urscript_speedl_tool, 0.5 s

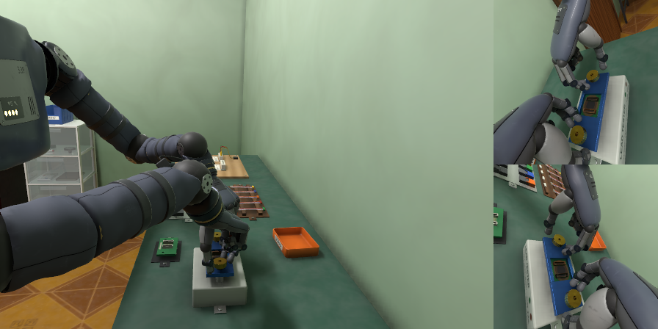R -42 357 609, 0 100 0, 54 0 84, 41, tips 15 19 124, 24 75 125, 7 75 125, -10 41 63, -22 40 57. L -58 357 730, 0 100 1, -75 -1 66, 41, tips 15 -18 124, 24 -75 126, 6 -75 125, -10 -41 63, -22 -40 57. Base. Camera 446, 1 24 97, 100 -4 0

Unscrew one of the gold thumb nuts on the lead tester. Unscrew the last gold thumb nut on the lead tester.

speedl(in_tool([0.000, 0.001, 0.000, 0.01, 0.00, 1.86]), a=5) # right
rq_move(147) # right
set_thumb([0.000, 0.000, 0.000]) # right
set_index([0.000, 0.000, 0.000]) # right
set_middle([0.000, 0.000, 0.000]) # right
set_ring([0.000, 0.000, 0.004]) # right
set_little([-0.001, -0.001, 0.004]) # right
speedl(in_tool([-0.003, 0.001, 0.000, -0.01, 0.00, 1.87]), a=5) # left
rq_move(145) # left
set_thumb([0.000, 0.000, 0.000]) # left
set_index([0.000, 0.000, 0.000]) # left
set_middle([0.000, 0.000, 0.000]) # left
set_ring([0.000, 0.001, 0.002]) # left
set_little([0.000, 0.001, 0.005]) # left
set_base([0.000, 0.000, 0.000])
